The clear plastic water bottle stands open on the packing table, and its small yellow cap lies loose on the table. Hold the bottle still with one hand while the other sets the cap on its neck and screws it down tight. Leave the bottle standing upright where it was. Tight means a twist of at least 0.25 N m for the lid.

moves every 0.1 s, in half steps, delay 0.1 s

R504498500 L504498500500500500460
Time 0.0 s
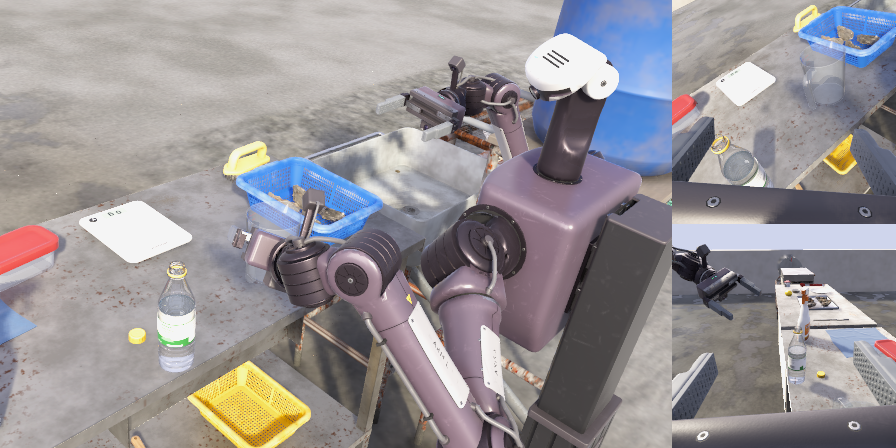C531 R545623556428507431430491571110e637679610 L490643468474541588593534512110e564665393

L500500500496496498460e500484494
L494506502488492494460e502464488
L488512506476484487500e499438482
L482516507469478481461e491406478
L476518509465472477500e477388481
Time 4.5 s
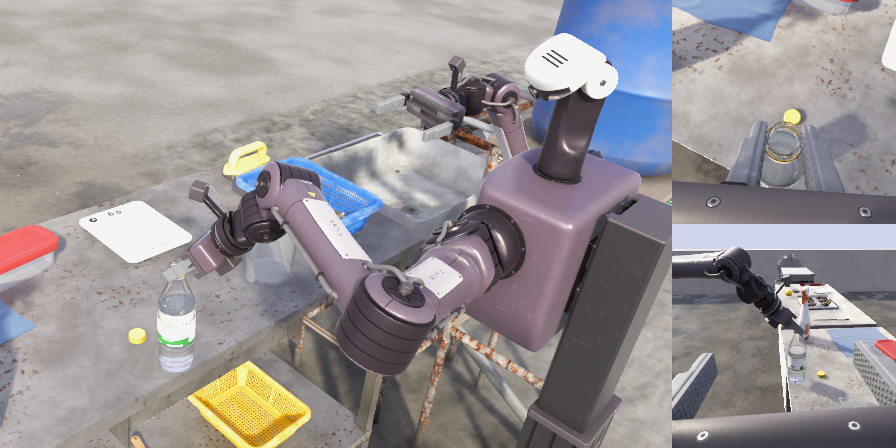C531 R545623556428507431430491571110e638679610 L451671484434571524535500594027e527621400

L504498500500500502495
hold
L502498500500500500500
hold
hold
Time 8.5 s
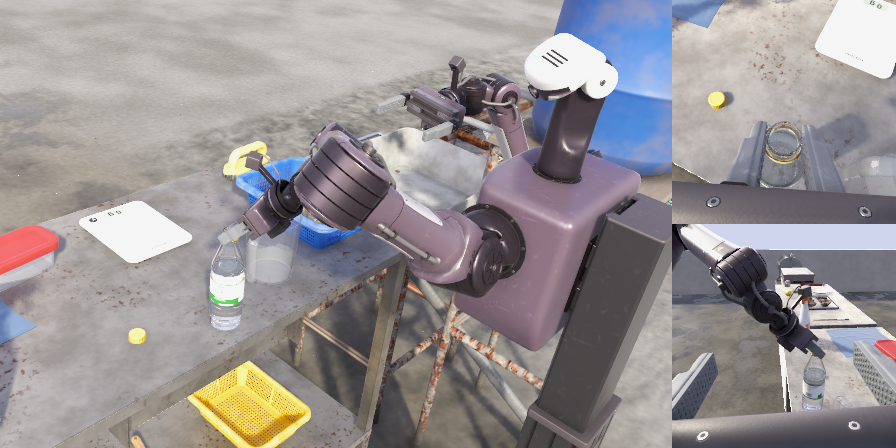C531 R545623556428507431430491571110e638679610 L469671516434571524535500594027e512595430

hold
hold
hold
hold
hold
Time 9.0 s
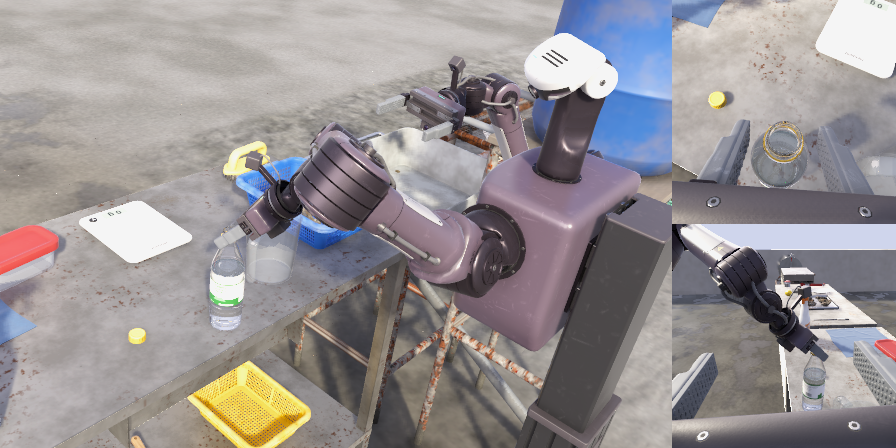C531 R545623556428507431430491571110e638679609 L469671516434571524535500594054e512595430

hold
hold
hold
hold
L502498498
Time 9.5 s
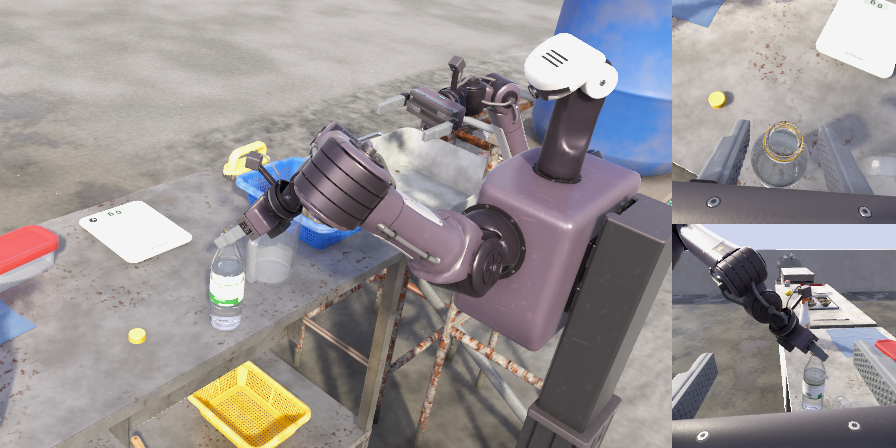C531 R545623556428507431430491571110e638679609 L469671516434571524535500594054e512595430

hold
hold
R494510490500504500490 L504484496
R485524477500508498500 L504468494
R473540461502514496500 L496456490500502500500
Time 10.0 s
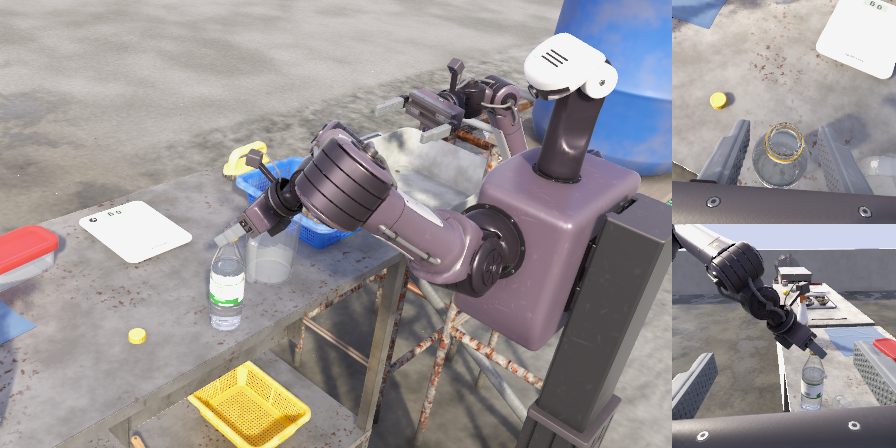C531 R544625555427507432432492573110e638680609 L469669515434571524535500594054e513595429

R464554451502520496500 L483450483
R458562444500522496500 L465456475500504498500
R456566442500522494500 L449464470500506498500
R454566444502524494500 L439478466500506498500
R454568446502524494500e470546451 L433492463498506498500
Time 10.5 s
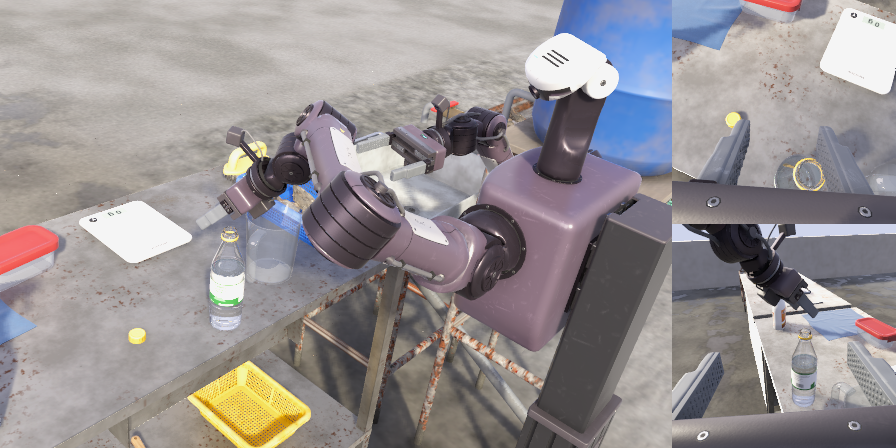C531 R531643540415512449448494585100e633689602 L458658509436572527539500592054e515604418

R452568448500524496500e472554439 L435510466498506498500
R450566452500524496500e481556431 L439526468498506500500
R448566458500524494500 L449544474500504500500
R445566460498524494500 L461560479500504500500e484566487
R441570464498524494500 L471570483e484574489
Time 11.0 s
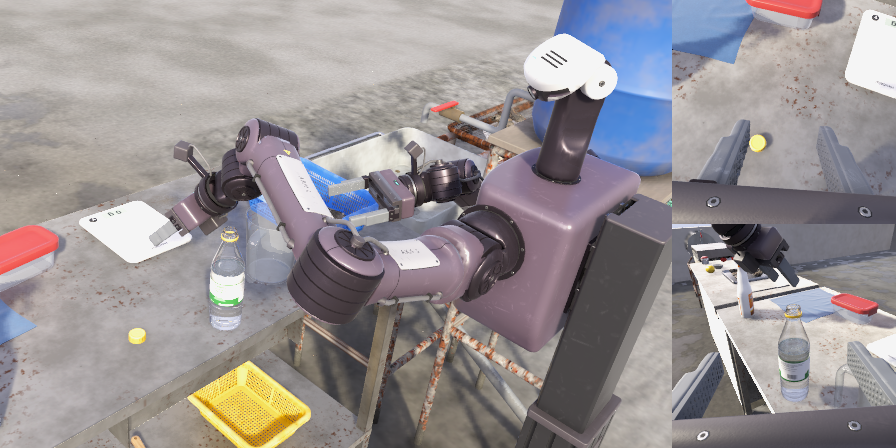C531 R518659528407516467466496594100e628701587 L443666501439574529543500590054e513616413

R439570468500524494500 L479576485500502500500e490574490
R437570474500524494500e450492492 L484578489e496550494
R435570476498524494500e423470513 L488578492500502500500
R433568479498526496500e403452518 L488578492
R433564481500524498500e398446508 L490576492
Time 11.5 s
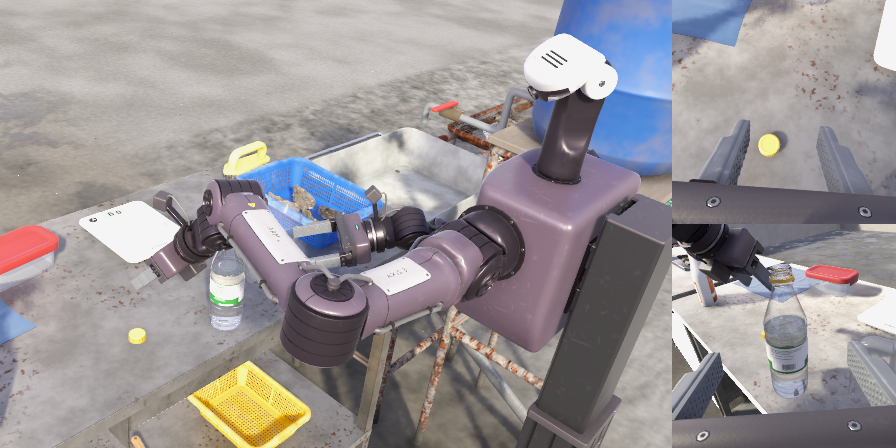C531 R500679519403523487487499599100e618702581 L437688498440574530545500589054e511630410

R437562482500524496500e402450490 L492572492500502500500
R441558482498522496500e421468465 L492564492
R455544484498516498500 L494548494
R472528489498512498500 L498534496
R490512496 L502516500
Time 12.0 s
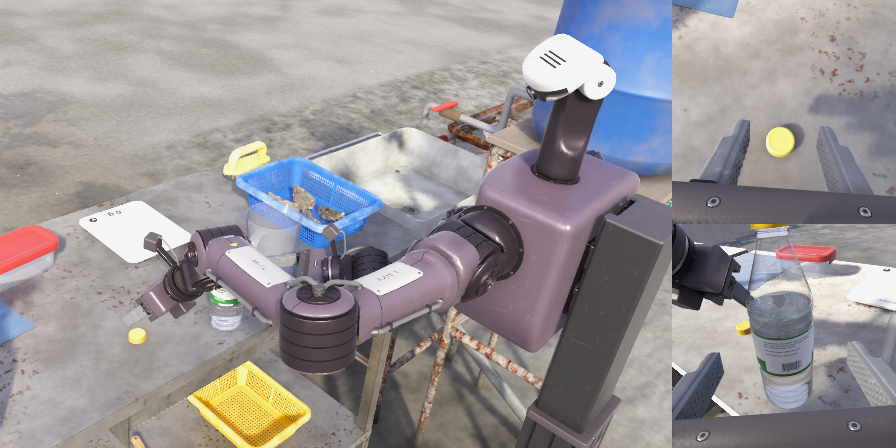C531 R483694514403525506506499600100e596691576 L433705496440574531546500589054e510634411

hold
L504496500
hold
hold
hold
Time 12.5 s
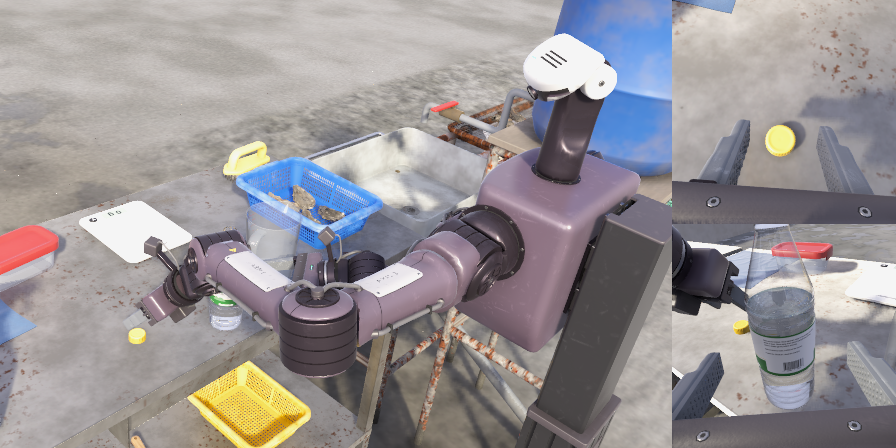C531 R483695514404526507507500600100e594691574 L433707497440574531546500589054e510635411

hold
R504498498
hold
R504498500
hold
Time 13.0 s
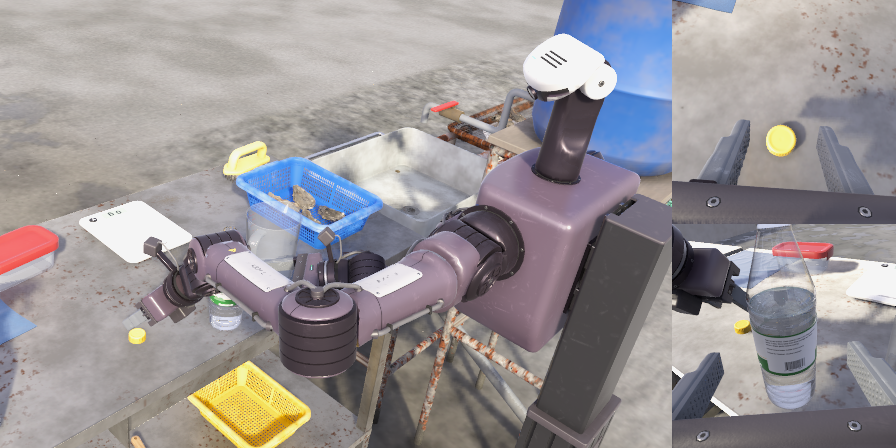C531 R483695514404526507507500600100e594691574 L433707497440574531546500589054e510635411

hold
L500510502
L496524502500500500489
L492536504
L492542504
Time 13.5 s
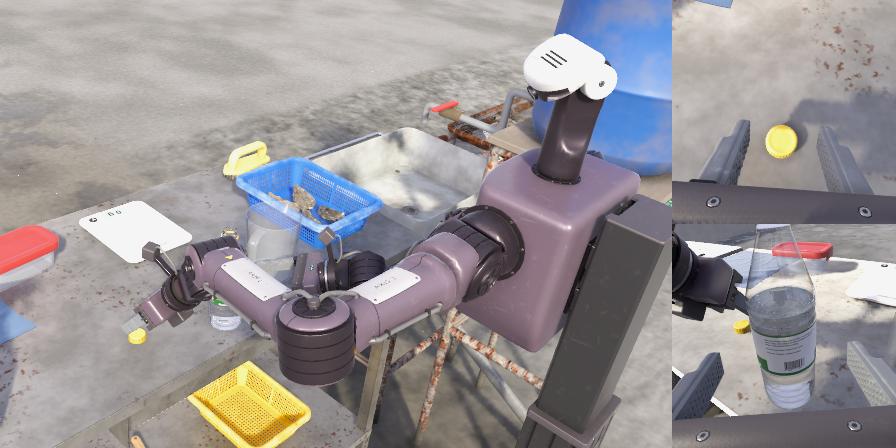C531 R483695514404526507507500600100e594691574 L432711497440574531546500589054e510639411

L496536504
L500524502
L502512500
hold
hold
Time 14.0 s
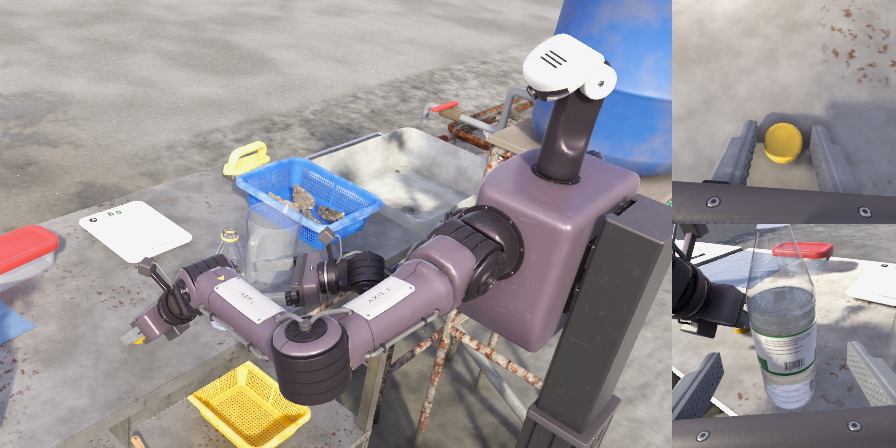C531 R483695514404526507507500600100e594691574 L431718498441574531546500589043e510648412

L504496500500500500483
hold
L502496500
hold
hold
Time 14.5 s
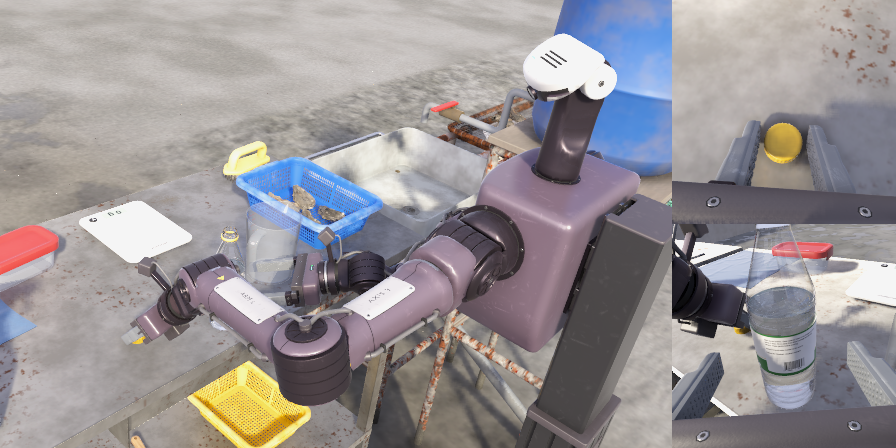C531 R483695514404526507507500600100e594691574 L431718498441574531546500589031e510648412

hold
hold
hold
hold
R492502502 L504480498
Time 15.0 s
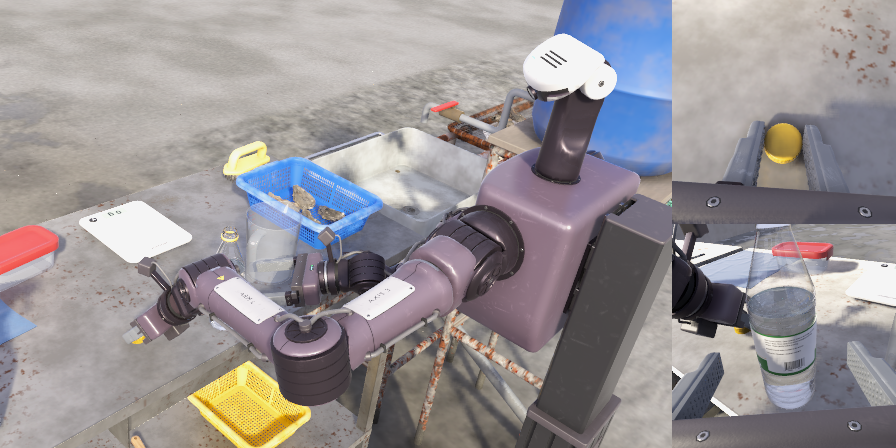C531 R483695514404526507507500600100e594691574 L431718498441574531546500589030e510648412

R476506503500500500496 L506458498
R460508504 L514432501
R450512504 L526414501
R448514504 L536404499
R452512502 L542402500
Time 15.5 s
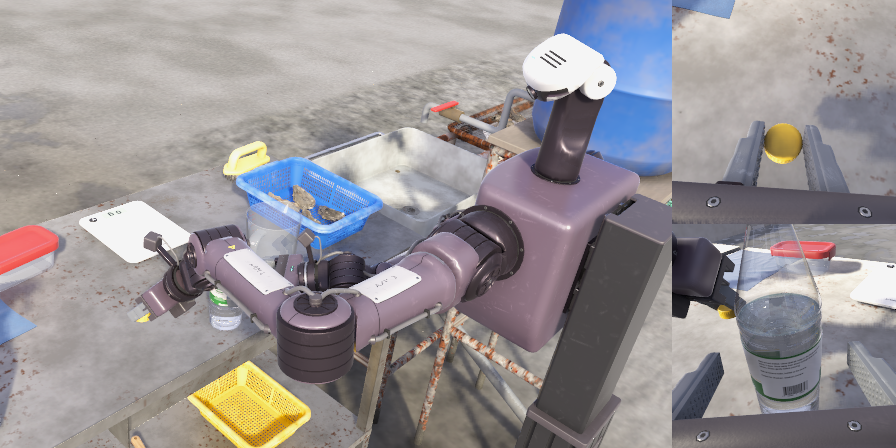C531 R472698515404526507508500600097e592691570 L434703498440574531546500589030e510637411

R462510503500500500496 L544400500
R472506503 L544402502
R486502501500500500496 L544402504
L546404506
R504496500500500502496 L550408512
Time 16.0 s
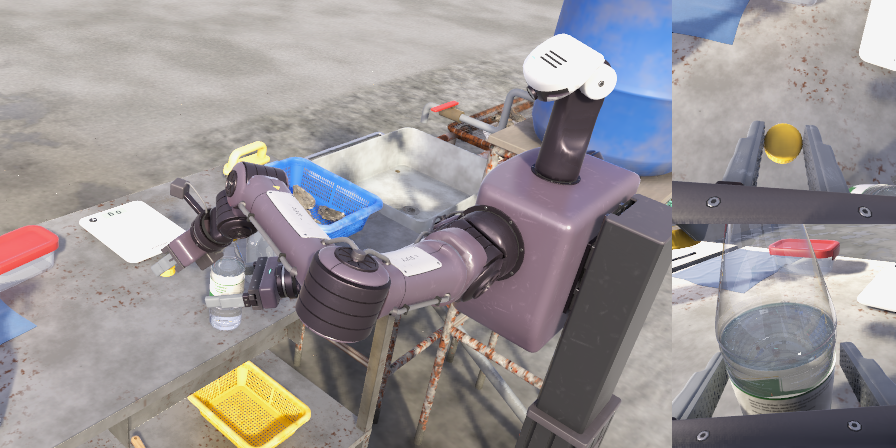C531 R464701516404526507508500600088e588690565 L446674498440574531546500589030e517617409

L553412520
R504498500500500500496 L557428538e505436528
L560448558
R502498500500500500496 L557478574
L551506576
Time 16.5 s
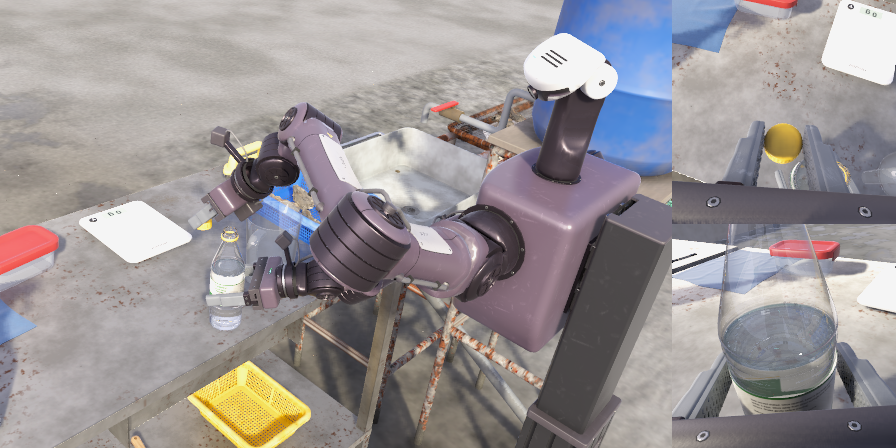C531 R464701516404526508508500600076e588689565 L461657510440574530545500589030e519599418

R502498500500498500496 L534524553
L517528525
R502498498500500500496 L506518506
L504506498500500500500
R504498500500500500496 L504498498
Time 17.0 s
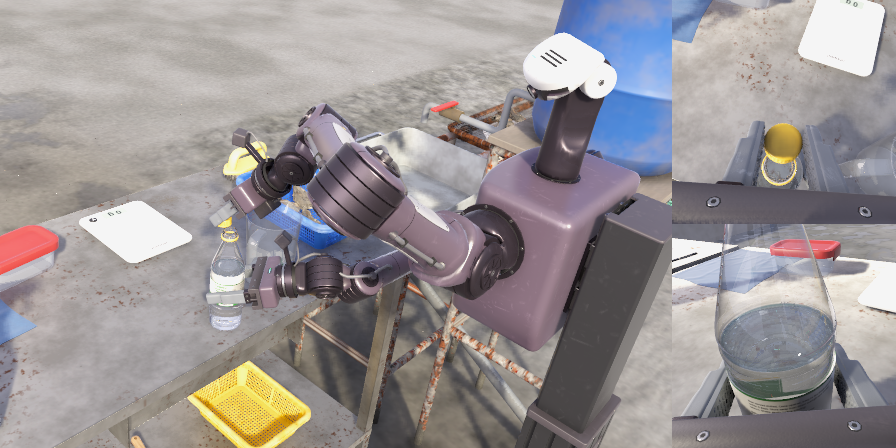C531 R463701516404526507507500600068e588689565 L465663518441574531546500589030e517594425

hold
R504498502500500500496
hold
R504498500500500502496
hold
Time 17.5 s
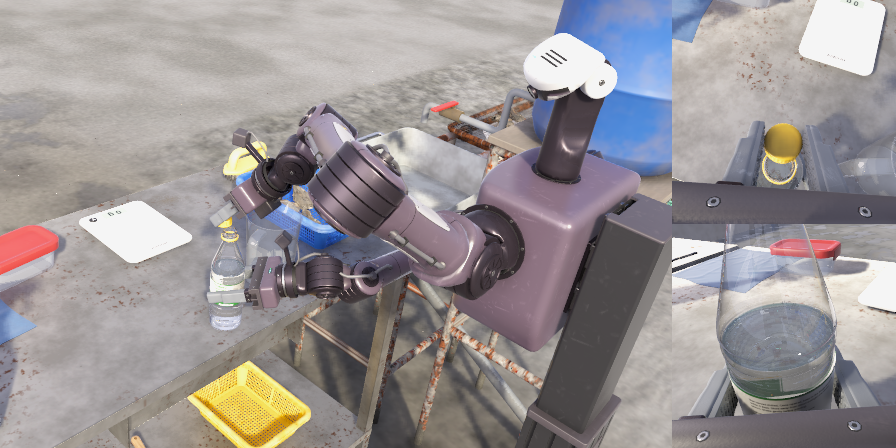C531 R464701516404526507507500600060e588689565 L466663518441574531546500589030e517593425

R502498500500500500496
hold
hold
L506498500
L514500497
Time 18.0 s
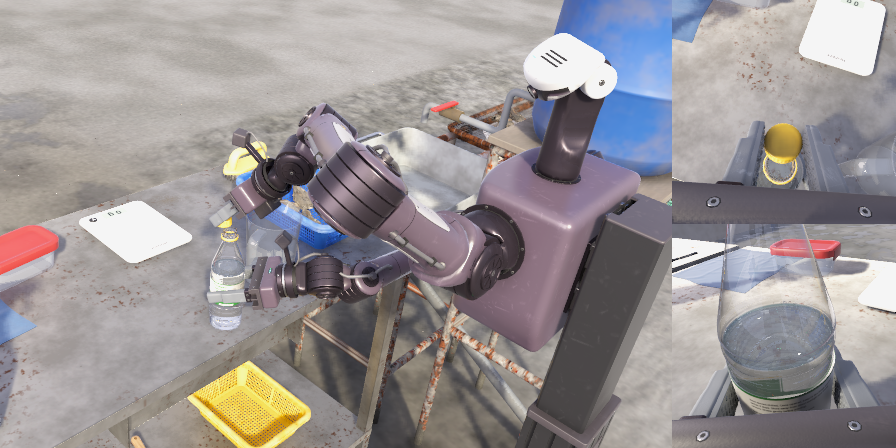C531 R464701516404526507507500600060e588689565 L466663518441574531546500589030e517593425

L522502493
L520502491
L516500493
L510500496
L506504500
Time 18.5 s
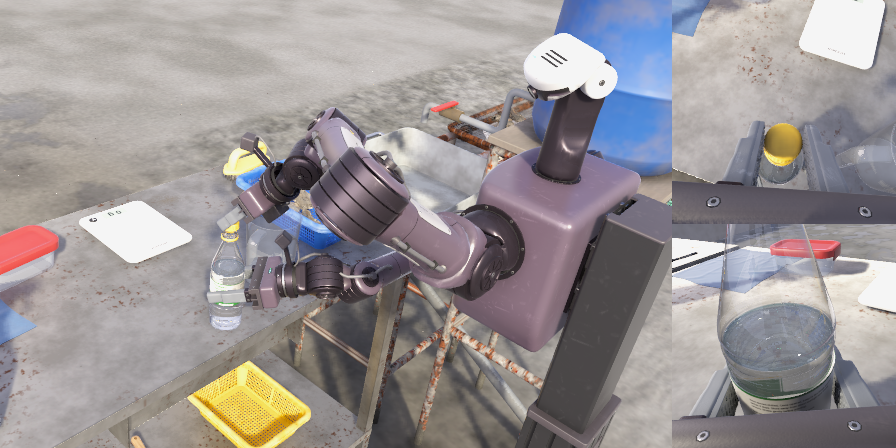C531 R464701516404526507507500600060e588689565 L469663516440574531546500589030e518594423

L504506500
L504506500
L504508500
L504506500
L504508500
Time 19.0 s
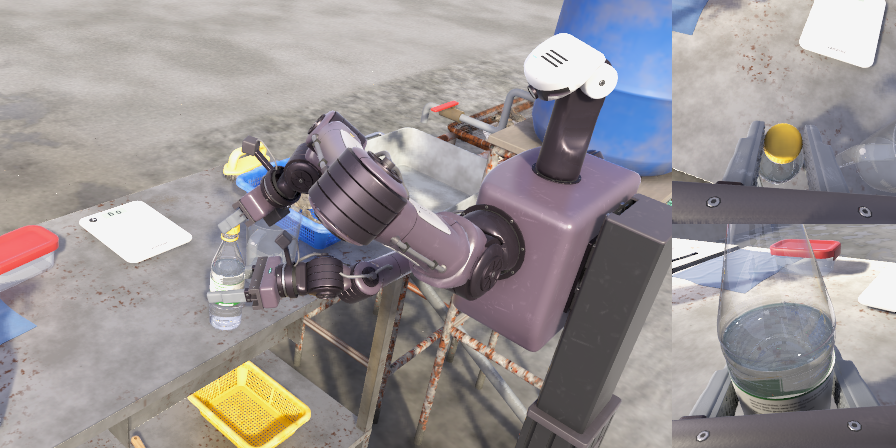C531 R464701516404526507507500600060e588689565 L470665516440574531546500589030e517595424

hold
L504506500
hold
hold
L502504500
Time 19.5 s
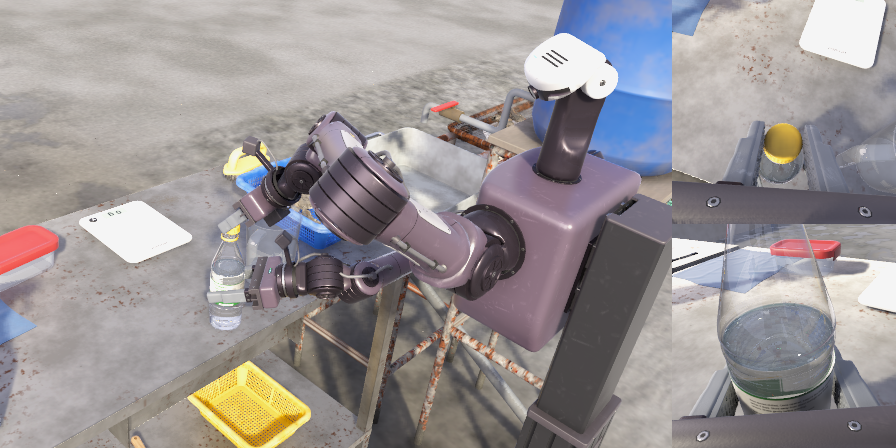C531 R464701516404526507507500600060e588689565 L470665516440574531546500589030e517594424

hold
hold
L502502500
L498500502
hold
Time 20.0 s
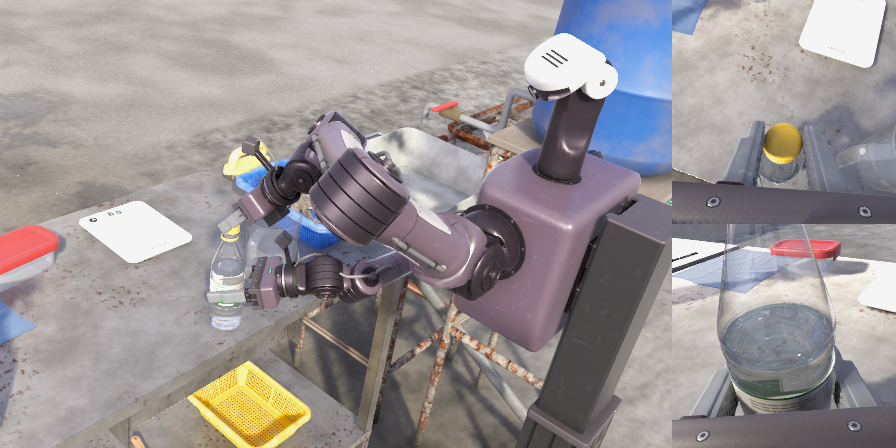C531 R464701516404526507507500600060e588689565 L470665516440574531546500589030e517595424

L498500502
L500498500
L502498498
L504498496
L506500496
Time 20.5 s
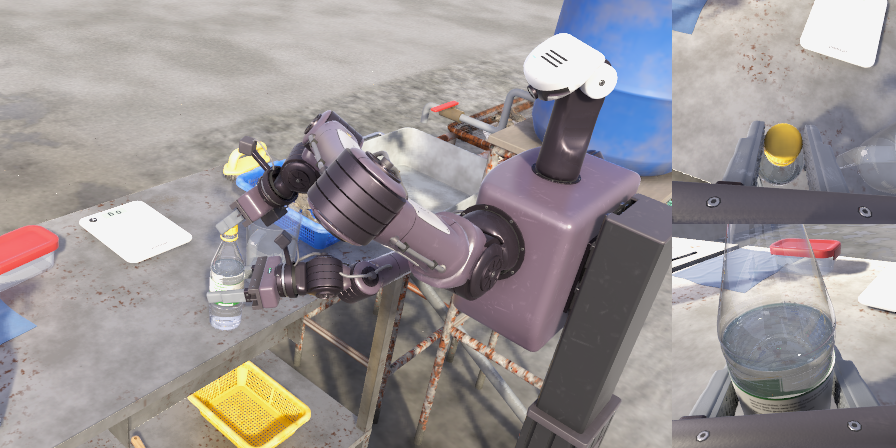C531 R464701516404526507507500600060e588689565 L469665516441575531546500589030e517595424

L506502496
L508502498
L508502500
L508502502
L508500504
